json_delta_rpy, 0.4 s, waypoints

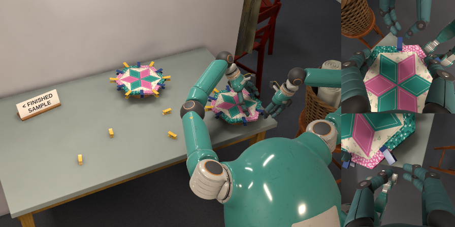R 408 -264 869, 21 20 -96, 18 -97 -16, 21, tips 0 -20 146, 12 18 146, -12 18 146. L 478 -210 898, -42 -43 -80, -67 74 -4, 115, tips 0 67 146, 12 -66 147, -12 -66 147. Base. Camera -693 833 2182, 65 -36 -67, -45 -89 5

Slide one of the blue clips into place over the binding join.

{"right": {"position": {"x": 7.3, "y": 5.2, "z": 2.7}, "rotation": {"roll": 0.3, "pitch": -0.4, "yaw": 0.0}, "thumb": {"thumb_x": 0.0, "thumb_y": 0.2, "thumb_z": 0.4}, "index": {"index_x": 0.0, "index_y": 0.4, "index_z": 0.1}, "middle": {"middle_x": 0.0, "middle_y": 0.6, "middle_z": 0.0}}, "left": {"position": {"x": 0.1, "y": -3.6, "z": -6.0}, "grip": 0.92, "thumb": {"thumb_x": 0.0, "thumb_y": -0.1, "thumb_z": 0.1}, "index": {"index_x": 0.0, "index_y": 0.0, "index_z": -0.3}, "middle": {"middle_x": 0.0, "middle_y": 0.1, "middle_z": 0.1}}, "base": {"forward": 0.1, "left": 0.0, "turn_left": 0.0}}
